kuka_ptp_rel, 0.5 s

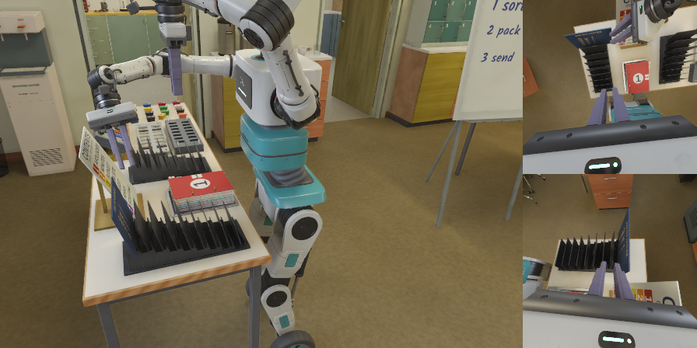R joints 95 5 -91 57 -56 72 -39, 519 119 1052, -16 56 -81, 98 0 -19, 18. L joints 150 31 -111 94 -40 101 -118, 361 146 1267, 0 1 -100, 6 -100 -1, 14. Torso joints 399. Base. Camera 425 1107 1540, -26 -83 -49, -96 29 3

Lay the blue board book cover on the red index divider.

R: PTP_REL {A1 -0.88, A2 -18.43, A3 0.05, A4 -33.76, A5 -1.15, A6 9.87, A7 -17.75}
L: PTP_REL {A1 -0.05, A2 -0.08, A3 0.00, A4 -0.09, A5 -0.01, A6 0.00, A7 -0.02}
